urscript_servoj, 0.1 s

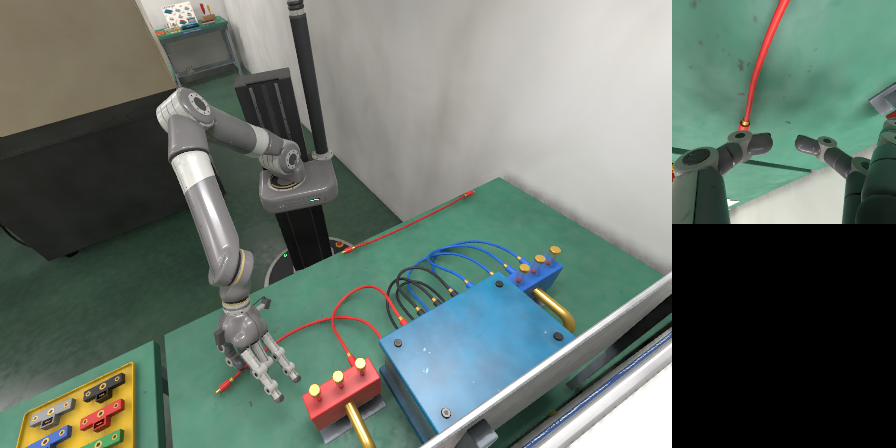R joints 44 40 44 101 -71 37 -27, 723 -143 68, 44 -14 -89, 57 80 16, 26, tips 0 -26 157, 30 125 157, 0 23 160, -30 125 157. Torso joints 681. Base. Camera 1047 119 811, -72 3 -70, 16 98 -12
servoj([0.7631, 0.6967, 0.7626, 1.7679, -1.2349, 0.6491, -0.4651])
rq_move(211)
set_thumb([0.000, -0.026, 0.157])
set_index([0.030, 0.125, 0.157])
set_middle([0.000, 0.023, 0.160])
set_ring([-0.030, 0.125, 0.157])
set_torso([0.681])
set_base([0.000, 0.000, 0.0000])

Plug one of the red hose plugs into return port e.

servoj([0.6472, 0.7068, 0.6306, 1.6996, -1.3003, 0.7832, -0.3435])
set_index([0.030, 0.124, 0.158])
